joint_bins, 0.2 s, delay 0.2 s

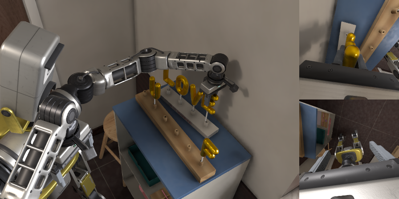R joints 121 23 -64 104 -49 115 -83, 271 -69 452, 0 0 -100, 0 -100 0, 110. L joints 78 68 -63 63 79 -103 -31, 450 545 205, -3 0 -100, -40 -91 1, 26. Torso joints 482. Base. Camera 643 -347 1144, -33 60 -73, 88 47 0

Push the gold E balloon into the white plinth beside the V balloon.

128 128 128 128 128 128 128 255 128 128 128 128 128 128 128 1 128 128 128 128
